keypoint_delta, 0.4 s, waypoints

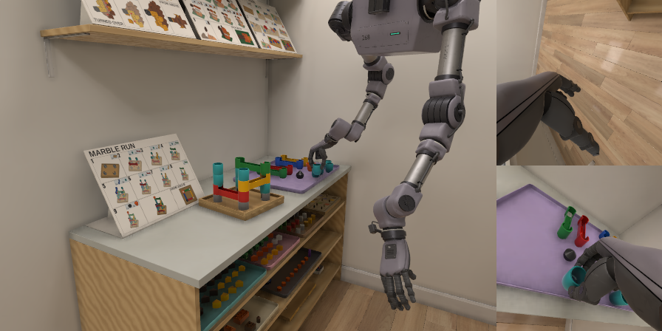R 334 409 1633, 1 100 0, -68 0 73, 33, tips 15 22 124, 23 71 125, 5 69 125, -11 40 62, -27 38 57. L 429 563 843, 53 84 -12, 64 -31 70, 96, tips 15 12 123, 26 -105 124, 5 -106 125, -16 -106 122, -40 -102 103. Base. Camera 1224, 0 24 97, 100 0 0

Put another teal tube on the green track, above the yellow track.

R472438466492500516504500485t502519496i499490498m500491498r500501496l500500497 L501500500499501500497500501 B500500500
